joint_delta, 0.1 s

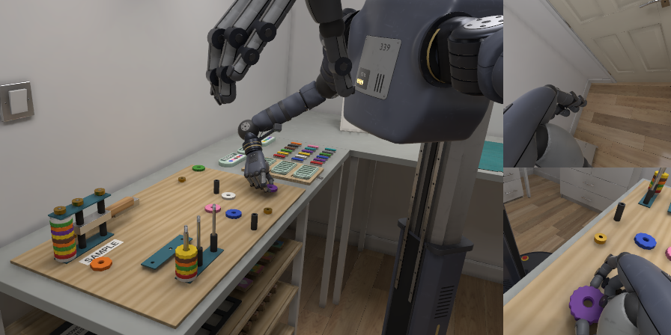R joints -40 52 14 84 104 -80 -84, 163 -434 872, -41 22 -89, 47 88 0, 26, tips 16 18 107, 16 75 107, 6 44 67, -10 40 60, -21 40 54. L joints 70 74 -30 107 79 -98 25, 480 414 1362, 0 0 -100, -100 0 0, 96, tips 15 12 123, 21 -106 124, 4 -106 125, -13 -107 122, -28 -104 102. Torso joints 871. Camera 623 767 1423, -29 -89 -35, -96 29 4

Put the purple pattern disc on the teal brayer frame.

R485497521558506523578485t500509498i501491498m500500499r500501498l500500499 L500500500499500500499500
